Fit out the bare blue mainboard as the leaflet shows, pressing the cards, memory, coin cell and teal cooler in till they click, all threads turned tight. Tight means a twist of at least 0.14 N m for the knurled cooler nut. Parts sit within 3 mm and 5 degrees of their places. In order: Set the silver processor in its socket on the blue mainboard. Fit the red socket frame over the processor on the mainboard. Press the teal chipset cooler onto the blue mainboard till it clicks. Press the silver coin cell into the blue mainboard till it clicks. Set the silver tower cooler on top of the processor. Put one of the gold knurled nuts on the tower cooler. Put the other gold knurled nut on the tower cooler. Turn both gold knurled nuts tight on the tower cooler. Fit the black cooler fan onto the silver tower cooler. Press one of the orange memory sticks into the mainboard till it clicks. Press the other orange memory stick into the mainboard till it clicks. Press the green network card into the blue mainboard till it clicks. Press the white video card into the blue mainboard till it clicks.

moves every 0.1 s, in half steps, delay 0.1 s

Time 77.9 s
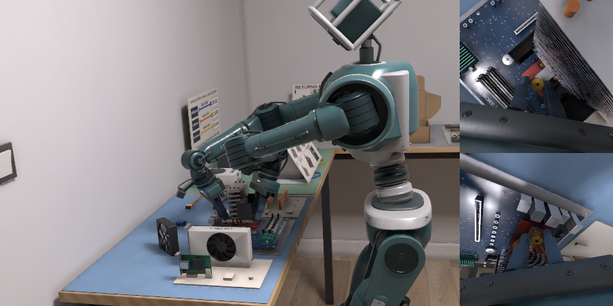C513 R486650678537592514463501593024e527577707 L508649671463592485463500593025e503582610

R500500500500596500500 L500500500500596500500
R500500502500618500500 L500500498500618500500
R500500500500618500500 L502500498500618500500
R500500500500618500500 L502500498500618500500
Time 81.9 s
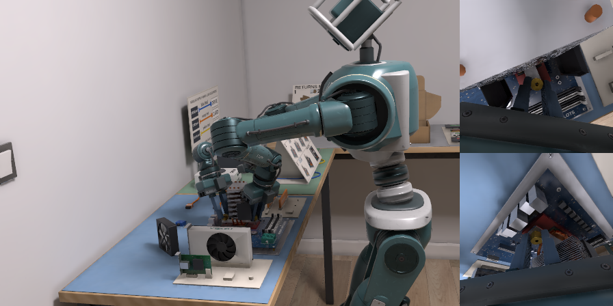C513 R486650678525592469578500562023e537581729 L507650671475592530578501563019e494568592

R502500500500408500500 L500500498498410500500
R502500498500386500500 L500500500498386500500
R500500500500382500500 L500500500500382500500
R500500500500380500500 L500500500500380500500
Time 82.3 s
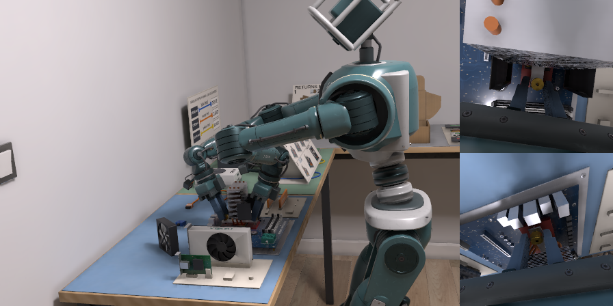C513 R486650678539592493516500599025e529579714 L507649671461592506516501599025e499577603

R500498500500388500500 L500500500500388502500
R500500500500428500500 L500500500500430502500
hold
L500500500500496500500
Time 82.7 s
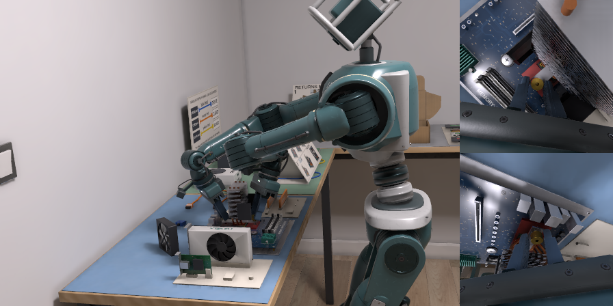C513 R486650678537592514463501593025e527578707 L508649671463592485464500593025e503582610

L500500500
R500500500500508500490 L500500500500508500491
R500500500500548500500 L498500500500548500500
R500500500500592500500 L498500500500592500500
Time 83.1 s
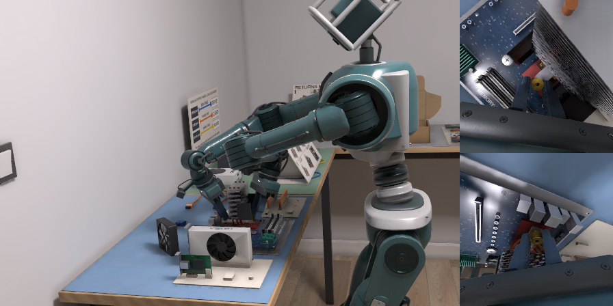C513 R486650678539592509476500597019e528578708 L508649671461592490476500597019e502581609

R500500500500614500500 L500500498500616500500e469464437
R500500500500618500500 L500500498500620500500
R500500500500620500500 L500500498500620498496
R500500500500612500500 L502500498500612500500
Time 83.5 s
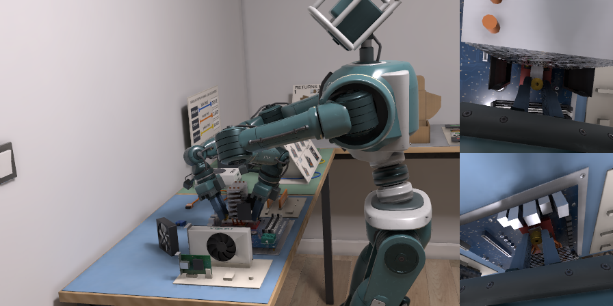C513 R486650678532592478557500582019e533581723 L507650671467592522556500583019e496572596

R500500500500570498500 L502498498500572500500
R500500500500518498510 L502498498498520500510
R500500500502456500506 L502500498498456500506
R500500500502408500500 L500500498500408500500
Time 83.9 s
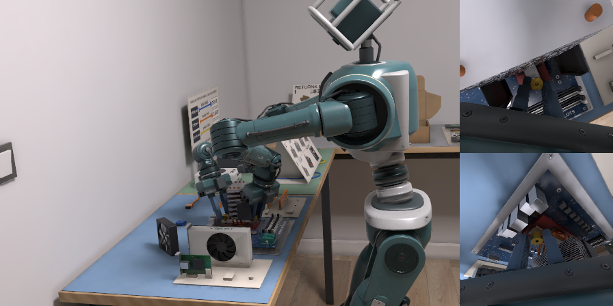C513 R486650678526592470576500565027e537582729 L507650671474592529576501565024e494568591

R500500498500386500500 L498500500500386500500
R500500500500382500500 L498500500500382500500
R502500500500380500500 L500500502500380500500
R500498500500388500500 L500500502500388502500
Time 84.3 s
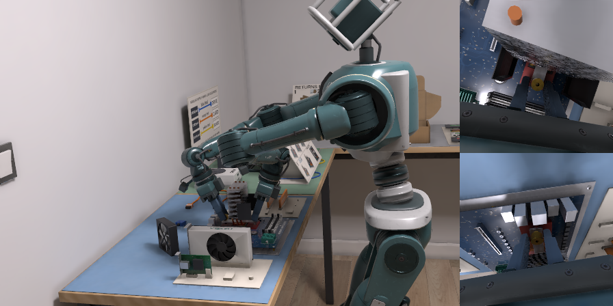C513 R486650678540592502494500600025e528579710 L507650671461592498494500600025e500580606

R500500500500428500500 L500500500498430502500
R500500502500480500490 L500500498500480500491
R500500502500544500500 L500500500500544500500
R500500500500592500500 L498500500500592500500
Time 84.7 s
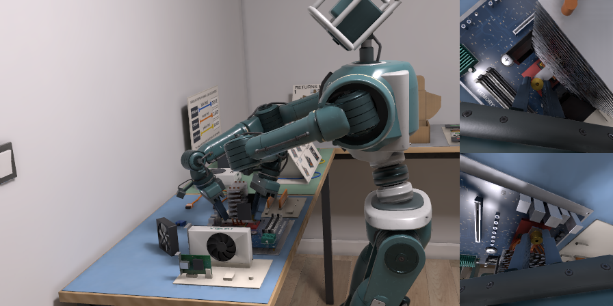C513 R486650678539592509475500597019e528578708 L508650671462592490475500597019e502581609

R500500500500616500500 L500500498500616500500
R500500500500620500500 L500500498500620500500
R500500500500618500500e536508587 L500500498500620500497
R498500500500612500500 L502498498500612500497
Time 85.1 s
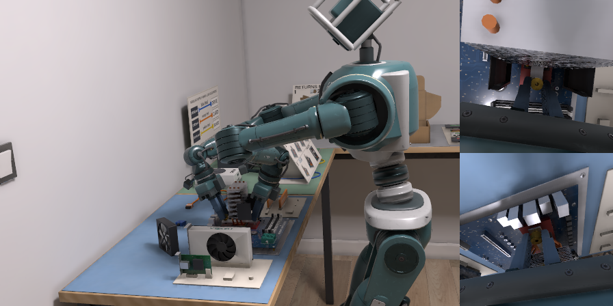C513 R486650678533592478556500583018e533581723 L507650671467592522557500582019e496572596

R498500500500572500500 L502498498500570500497
R498500502500520500510 L502498498498518500506
R500500500500456500506 L500498498498456500500
R500500502500408500500 L500500498500408500500
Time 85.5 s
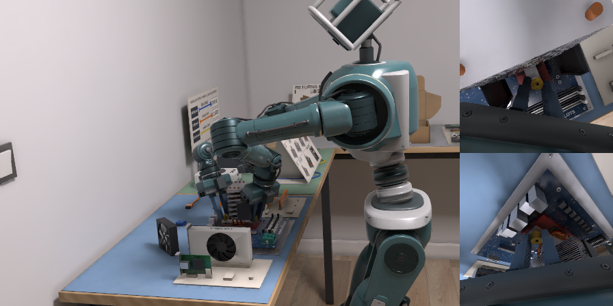C513 R486650678526592470576500565023e537581729 L507650671474592529576501565024e494568592

R500500498500384500500 L500502500500386500500
R500500500500382500500 L500500502500382500500
R502500500500380500500 L500500502500380500500
R500498500500390500500 L500500500500390502500
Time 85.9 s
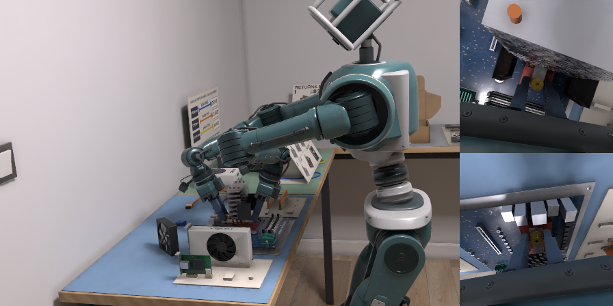C513 R486650678540592502494501600024e528578710 L508650671461592498494500600025e500579606

R500500500500430500500 L500500500500430502500
R500500500500480500490 L500500500500480500491
R500500500500542500500 L498500498500544500500e487490477
R500500500500592500500 L498500500500592500500
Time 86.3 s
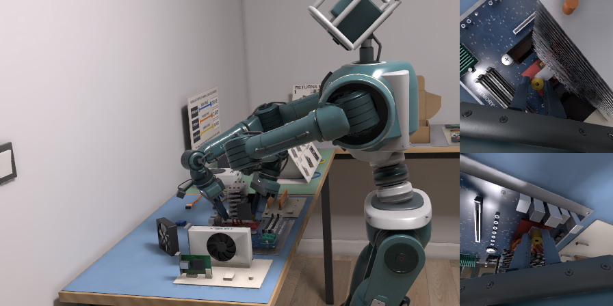C513 R486650678539592509476501597019e528578708 L508650671461592490476500597019e502581609

R500500500500614500500 L500500498500614500500
R500500500500620500500 L500500498500620500500
R498500500500620500500 L500498498500620500497
R498500500500612500500 L500498498500614500497
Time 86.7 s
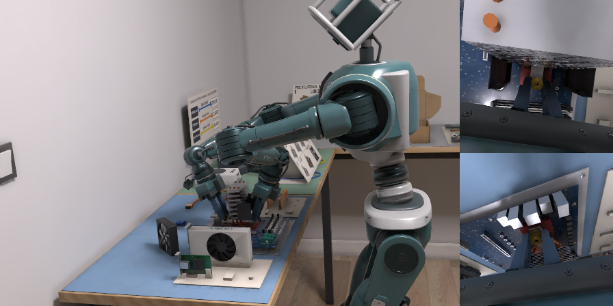C513 R486650678533592478556500583018e533581723 L508650671467592522556500583019e496572596

R498500502500572500500 L502498498500572500497
R498500502500522500510 L502498498500522500506
R500500502500458500506 L500498498498458500500
R500500500500408500500 L500498498498410500500
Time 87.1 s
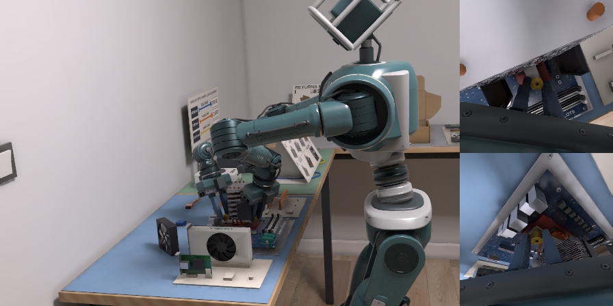C513 R486650678526592470576500565026e537582729 L507650671474592529576500565024e494568591

R502500496500384500500 L500500500498386502500
R500500498500380500500 L500502500500380502500
R502500500500382500500 L500500502500380502500
R500498500500388500500 L498500500500388500500
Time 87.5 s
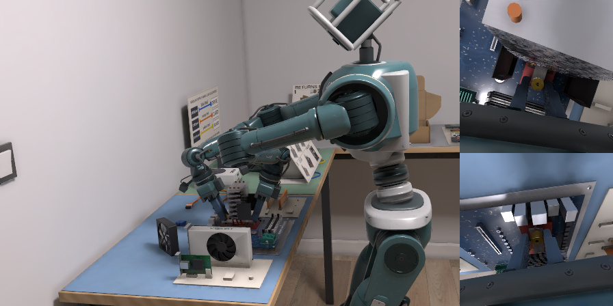C513 R486650678540592502494501600024e528579710 L508650671460592497494500600025e500580606

R500498500500428500500 L500500500500430500500
R498500500
hold
R500500500500500500500
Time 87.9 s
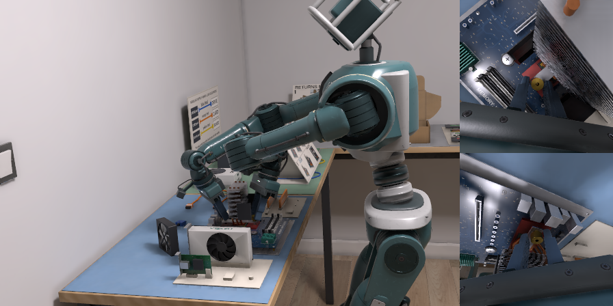C513 R486650678537592514463501593024e527578707 L508650671463592485463500593025e503583610

R502500500500508500491 L498500500500508500491
R502500500500548500500 L498500500500548500500
R500502500500592500500 L500500500500592500500e473470455
R500502500500614500500 L500500498500614500500
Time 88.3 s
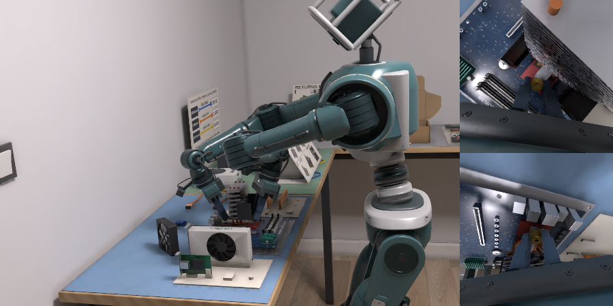C513 R486650678540592501495500600019e528579710 L507650671460592498496500600019e500579606

R500502500500618500500 L502500498500618500500
R500502500502620500496 L502498498500618500496
R498500500502612500500e542506584 L502498498500610500500
R498500502500572500500 L502498498500572500500
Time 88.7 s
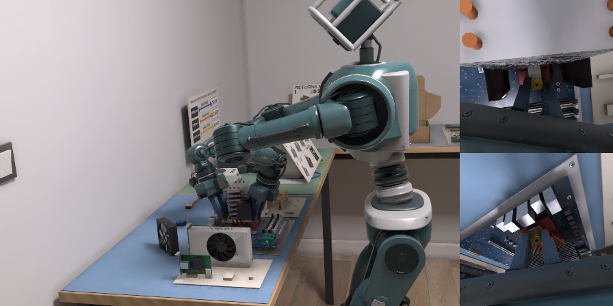C513 R486650678528592472572500570018e535582727 L507650671472592528572500570019e495570593

R498500502500518500510 L502498498498520500510
R500500500500456500506 L502498498498456500506
R500500498500408500500 L502500498498408500500
R502500498500386500500 L500500498500386500500
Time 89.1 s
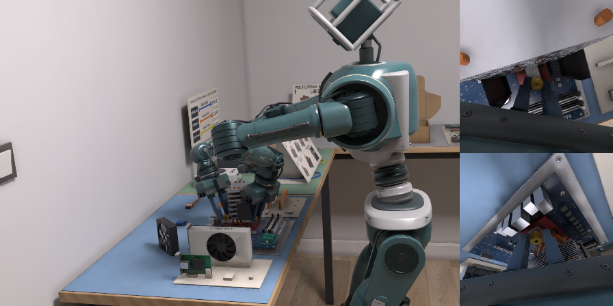C513 R486650678533592478555500583024e533581722 L507650671467592521556501583019e496572596

R502500500500382500500 L500500498500382500500
R502500500500382500500 L498500498500380500500
R500500500500388500500 L500500502502390500500
R500500500500428500500 L502500502500430500500
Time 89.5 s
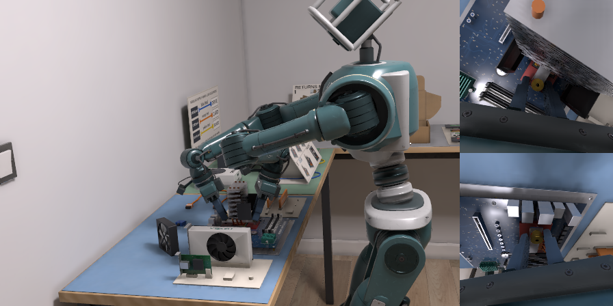C513 R486650678540592506484500599024e528579710 L507649671461592493484500599025e500580606

R498500500500480500490 L502500500500480500491
R500500500500544500500 L500500500500544500500
R500500500500592500500 L500500498500592500500e475474455
R500500500500616500500 L500500498500616500500
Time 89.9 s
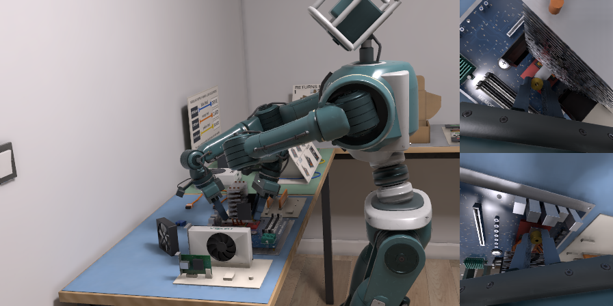C513 R486650678540592502495500600018e528579710 L508650671461592497495500600019e500580606

R500500500500620500500 L500500498500620500497
R500500500500618500500 L500500498500620500500
R498500500500612500500 L502498498500612500500
R498500500500572500500 L502498498500572500500
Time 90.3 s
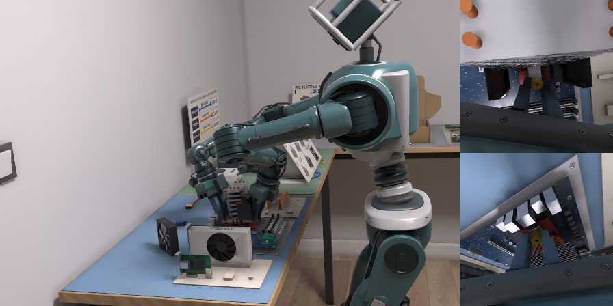C513 R486650678528592472571500570018e535582727 L507650671472592527571501570019e495570593

R500498500500520500510 L502498498500520500506
R500500500500458500506 L500498498500460500500
R500500500500410500500 L500500498500410500500
R502500498500386500500 L500500500500386500500
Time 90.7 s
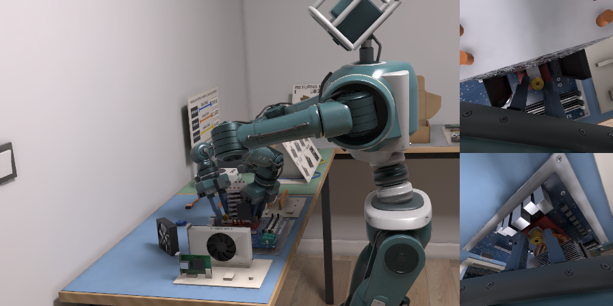C513 R486650678531592475564500577028e535582727 L507649671469592525564501577025e495570592

R500500500500382500500 L500500502500382500500
R500500500500380500500 L500500502500382500500
R500498500500388500500 L500500500500390502500
R500500500500430500500 L500500498498430502500
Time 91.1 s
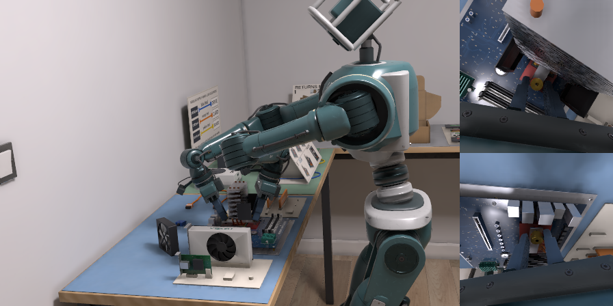C513 R486650678539592510474500597024e528578708 L508649671462592490475500597025e502582608

R500500500500482500491 L500500500500480500491
R500500500500544500500 L498500500500542500500
R500500500500592500500 L498500498500592500500
R500500500500614500500 L500500498500616500500
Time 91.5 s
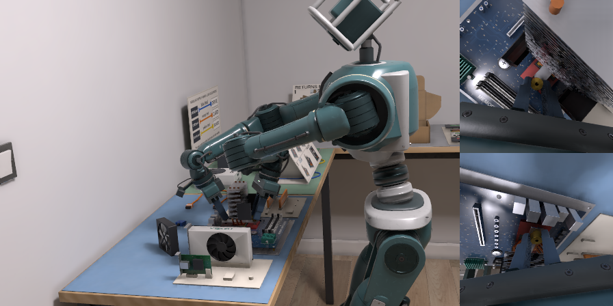C513 R486650678540592506485500599018e528578708 L508649671461592494485500599019e502582609

R500500500500618500496 L500500498500620500500
R500500500500620500500 L500500498500620500500
R498500500500612500500 L502500498500612500500
R498498500500570500500e526500553 L502498498500572500500
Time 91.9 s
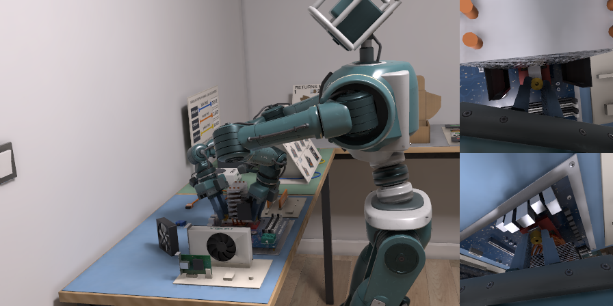C513 R486650678528592472572500570018e536582727 L507650671472592528571501570019e495570593

R498498502500518500510 L502498498500520500506
R500500500500456500506 L500500498500458500500
R500500500500408500500 L500500500498410500500
R502500498500386500500 L500500502498386500500
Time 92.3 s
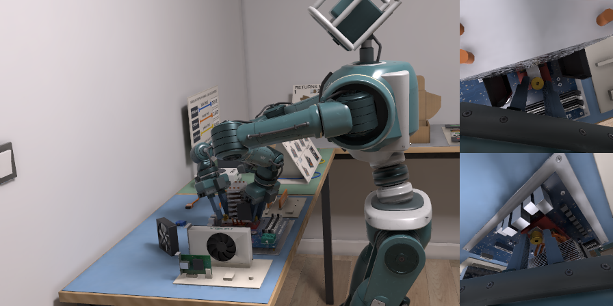C513 R486650678533592478555500583024e533581722 L507650671467592521556501583025e496573596

R502500500500382500500 L500500500500380502500
R500500500500382502500 L498500500500382502500
R500500500500388502500 L498500500500390500500e534548553
R500500500500428500500 L500500500500430500500
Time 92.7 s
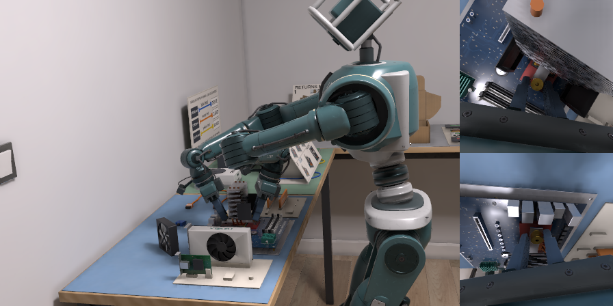C513 R486650678539592506485501599024e528579710 L507649671461592493484500599025e500580606

R500500500500472500500 L502500498500472502500
R498500500500496500500
R500500500
R500500500500508500491 L498502502500510500491
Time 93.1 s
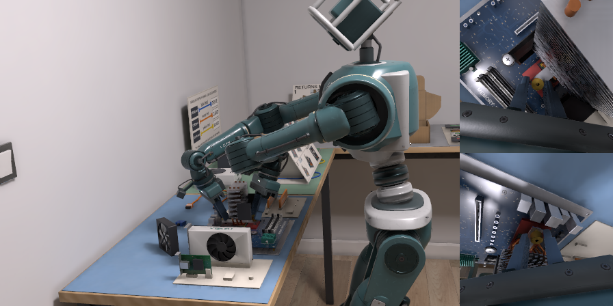C513 R486650678537592514463501593024e527578707 L508649671463592485463500593025e503584610

R502500500500548500500 L498500500500548500500
R500500500500592500500 L500500498500592500500
R500500500500616500500 L500500498500614498500
R500500500500618500500 L500500498500618498500
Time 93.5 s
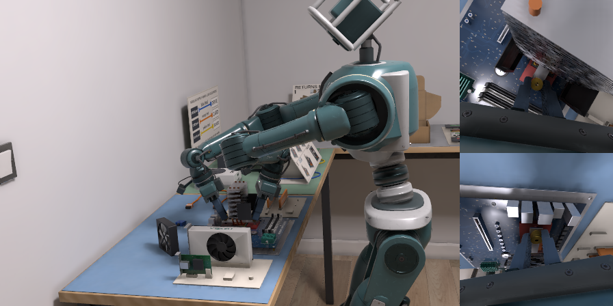C513 R486650678539592493517500599018e529579714 L507650671461592506517500599019e499578602

R500500500500618500496 L502500498500620500500
R500500500500610498500 L502498498500612500500
R498500500500570498500 L502498498500570500500
R500500500500520500510 L502498498500520500510
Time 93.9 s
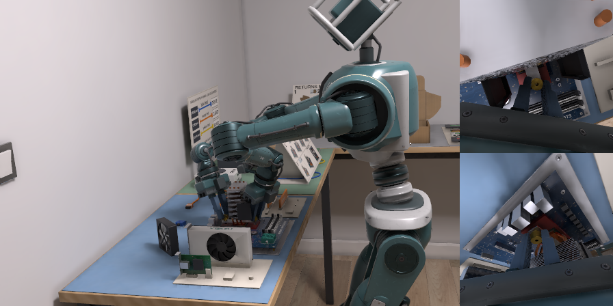C513 R486650678526592470576500565018e535582727 L507650671474592530576500565019e495570592

R500500500500458500506 L502500498498458500506
R500500500500408500500 L500500498498410500500
R500500498500384500500 L498500502500384500500
R500500500500380500500 L498500502500380502500
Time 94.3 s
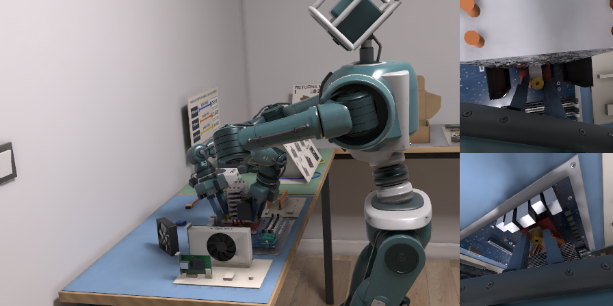C513 R486650678537592485536500593024e531580718 L507650671463592514537500593025e497576599

R502500500500382500500 L500500500500382502500
R500498500500390500500 L500500500500390502500
R500500500500428500500 L500500500500428500500
R500500500500480500491 L500500500500480500491
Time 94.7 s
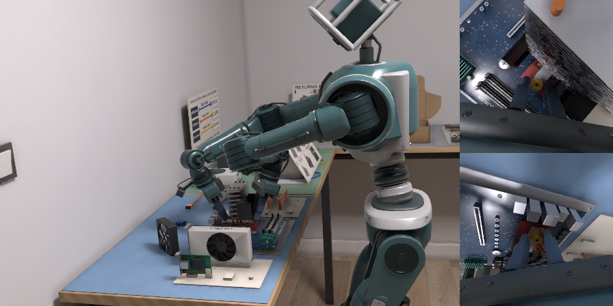C513 R486650678538592513465501594024e527578707 L508650671463592486465500594025e503583610

R500500502500544500500 L500500498500544500500
R500500500500592500500 L500500498500592500500e473470453
R500500500500614500500 L500500498500616500500
R500500500500620500500 L500500498500620500500
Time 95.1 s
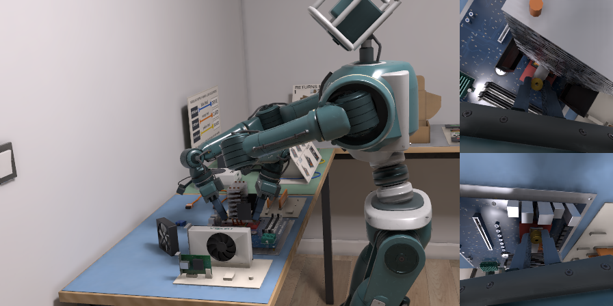C513 R486650678539592493516500599018e529580714 L507650671461592506516500599019e499578602

R500500500502620500500 L502500498500620500500
R500500500502610500500 L502498498500612500500
R500500500500570500500 L502498498500572500500
R500500500500520500510 L502498498500520500506
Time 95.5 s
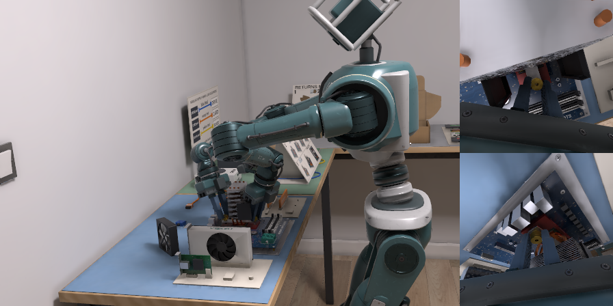C513 R486650678525592469578500563018e537582729 L507650671475592530578501563019e495569591

R500500500500458500506 L502500498498458500500
R500500500500408500500 L500500498498410500500
R500500498500384500500 L500500500500386500500
R500500500500382500500 L498500500500382502500
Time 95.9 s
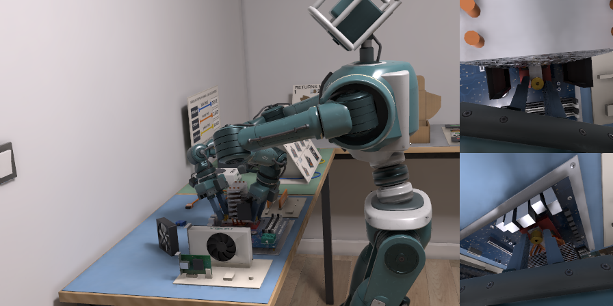C513 R486650678537592485537500593024e531581718 L507650671463592514537501593025e497576599

R502500500500380500500 L500500502500380502500
R500498500500388500500 L500500502500388500500
R500498500500428500500 L500500500500428500500
R500500502500480500491 L500500498500482500491
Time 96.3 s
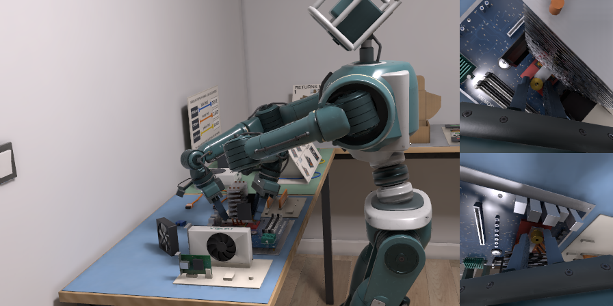C513 R486650678537592513465501594024e527578707 L508650671463592486465500594025e503583610

R500502502500544500500 L500500498500544500500e487490477
R500502500500592500500 L500500498500592500500
R500502500500614500500 L500500498500616500500
R500502500500618500500 L500500498500620500500
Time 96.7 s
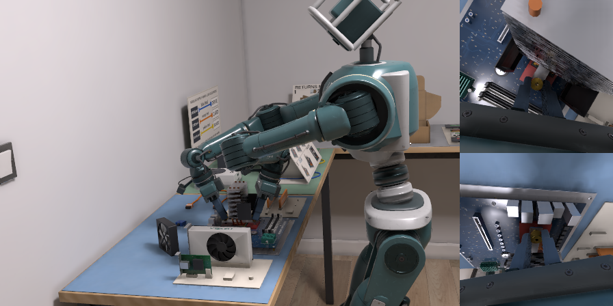C513 R486650678539592494516500599019e530580714 L508650671461592506516500599019e499578602

R498502500500622500496 L500500498500620500500
R498500500500612498500e542506584 L502498498500612500500
R498500502500572498500 L502498498500572500500
R498500502500520500510 L502498498500522500510
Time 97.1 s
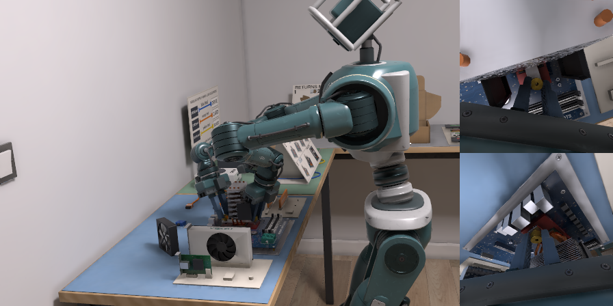C513 R486650678526592470576500565018e535582727 L507650671474592529576501565019e495571592

R500500502502458500506 L502498498500460500506
R500500500502410500500 L500500498498410500500
R500500496500386500500 L500500500500384500500
R500500500498380500500 L498500502500380502500
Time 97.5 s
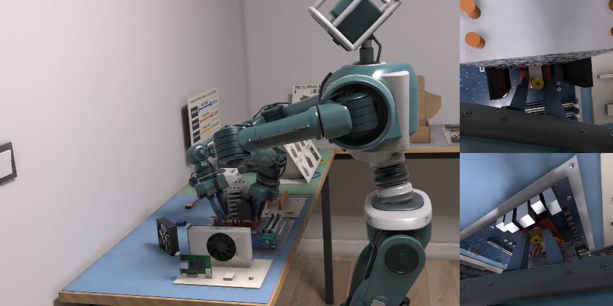C513 R486650678537592485537500593024e531580718 L507650671463592514537501593025e497576599

R502500500500380500500 L500500500500380502500
R500500500500388500500 L500500500500390500500
R500500500500428500500 L500500500500430500500
R498498500500472500500 L500500500500474500500
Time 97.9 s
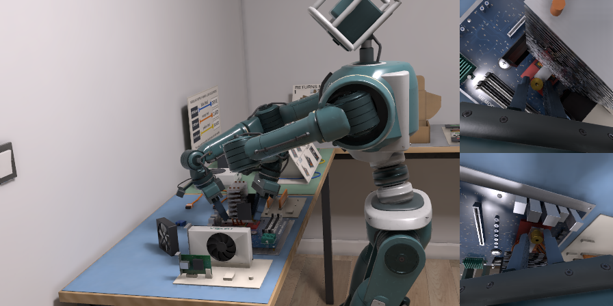C513 R486650678538592513465501594024e527578707 L508649671463592486465500594025e503584610

R500500500
L500500498500500500500
hold
hold
